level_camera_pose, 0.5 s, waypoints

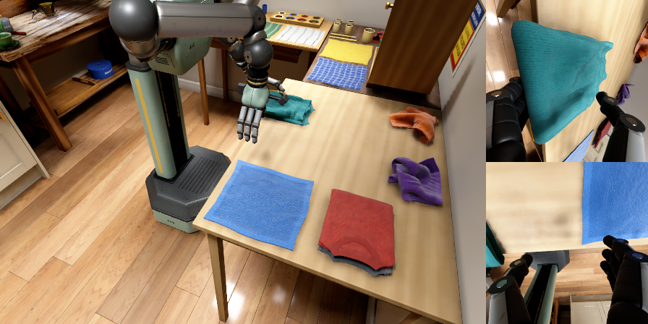R 43 573 759, 0 100 1, -39 1 -92, 112, tips 0 -66 145, 23 64 147, 0 64 147, -23 64 147. L 125 668 1052, 60 76 -26, 70 -65 -30, 96, tips 0 57 145, 23 -56 146, 0 -56 147, -23 -56 147. Base. Camera 1508, 0 70 72, 100 -1 0
R511643440500600501461501408112t500500500i500500500m500500500r500500500 L531667513560576474570435470096t500500500i500500500m500500500r500500500 B500500500

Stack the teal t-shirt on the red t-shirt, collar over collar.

R511643440500600501461500408112i500500499 L530668513560576474570435470084t500493500i500507500m500505500r500505500
